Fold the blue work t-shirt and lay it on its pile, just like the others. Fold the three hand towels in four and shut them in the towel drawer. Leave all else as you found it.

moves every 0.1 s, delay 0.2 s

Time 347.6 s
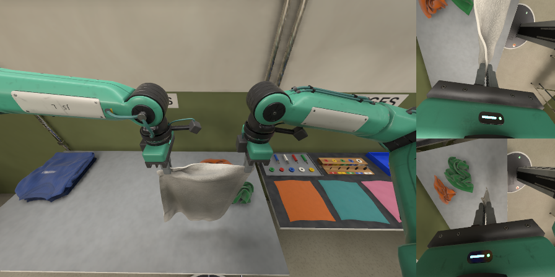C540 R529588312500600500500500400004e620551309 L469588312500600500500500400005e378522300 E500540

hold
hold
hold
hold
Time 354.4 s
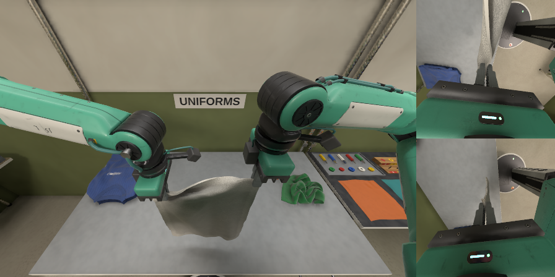C540 R530579295500600500500500400004e617543308 L469595295500600500500500400005e376522301 E500540

B501547500
B500541500
B500534500
B500527499
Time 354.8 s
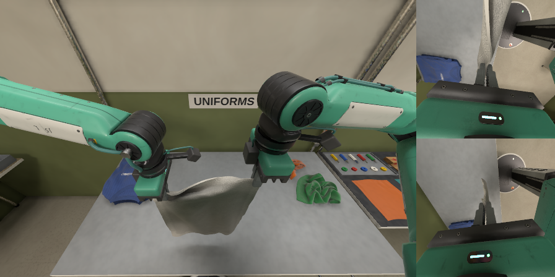C540 R530579295500600500500500400004e618543308 L469595295500600500500500400005e377522301 E500540

B500520500
B500513500
hold
hold
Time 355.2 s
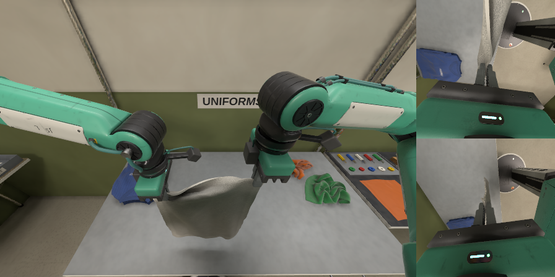C540 R530579295500600500500500400004e620543308 L470595295500600500500500400005e380522301 E500540

hold
hold
hold
hold
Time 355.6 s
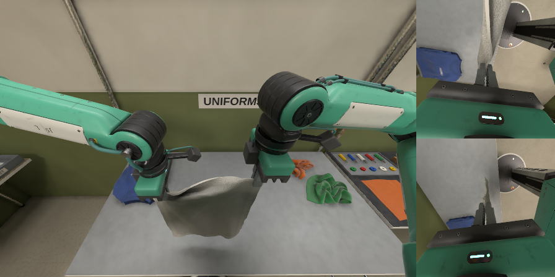C540 R530579295500600500500500400004e619543308 L469594295500600500500500400005e378522301 E500540

R499499499
hold
hold
hold
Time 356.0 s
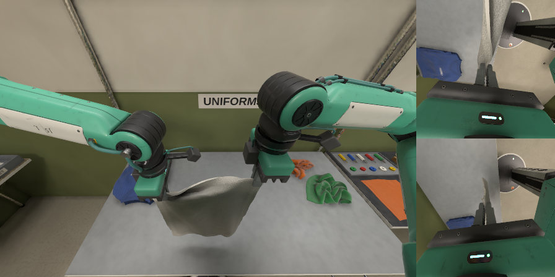C540 R530579295500600500500500400004e620543308 L469595295500600500500500400005e379522301 E500540

hold
hold
R500500498 L500500499
R500505498e500507500 L500505499e500507500
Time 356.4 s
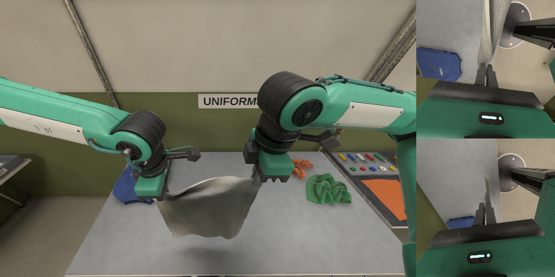C540 R530579295500600500500500400004e619543308 L469595295500600500500500400005e379522301 E500540

R500512499e500514500 L500512498e499514500
R500519499e500521500 L500519498e499521501
R500524499e501525501 L500524499e500525502
R500526499e501526500 L500526499e500526502
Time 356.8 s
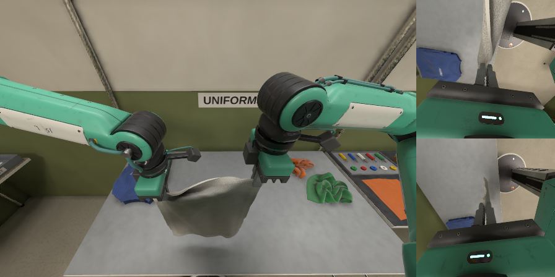C540 R530580295500600500500500400004e619544308 L469595295500600500500500400005e379523301 E500540

R500523499e501524500 L500524499e500524501
R500521499e500523500 L500521498e500523500
R500521498e500523500 L500521498e499523500
R500522498e500524500 L500522498e499524501
